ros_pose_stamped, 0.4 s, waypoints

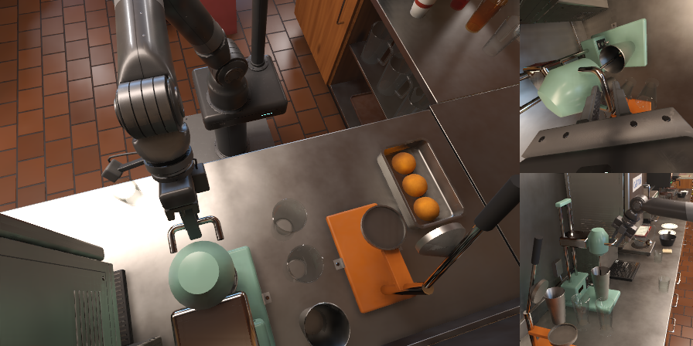R 633 -180 1277, 53 0 -85, -85 -1 -53, 24. Camera 769 -119 1808, -35 14 -93, 27 96 4
pose: {position: {x: 0.6326, y: -0.1802, z: 1.2771}, orientation: {x: -0.684, y: 0.676, z: -0.194, w: 0.194}}
gripper: {position: 0.0238}

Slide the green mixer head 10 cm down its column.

pose: {position: {x: 0.5939, y: -0.1804, z: 1.3163}, orientation: {x: -0.680, y: 0.681, z: -0.188, w: 0.194}}
gripper: {position: 0.0638}
